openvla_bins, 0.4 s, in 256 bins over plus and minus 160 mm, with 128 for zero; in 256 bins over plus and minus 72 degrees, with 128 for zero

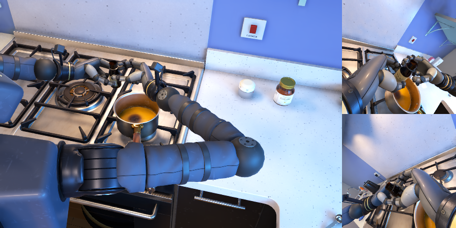R -169 -139 1181, -96 -8 27, 25 -67 70, 46, tips 16 15 124, 23 77 125, 7 75 126, -10 40 66, -21 39 60. L -188 -118 1209, 87 50 3, -36 66 -67, 30, tips 15 -22 125, 24 -66 126, 6 -67 126, -10 -43 56, -22 -42 51. Camera 952, 4 -72 -69

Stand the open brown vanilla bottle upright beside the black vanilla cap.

121 127 130 128 128 128 84 128 132 128 128 123 128 128 122 128 128 128 128 128 128 128 128 128 128 128 128 128 39 128 128 128 128 128 128 128 128 128 128 128 128 128 128 128
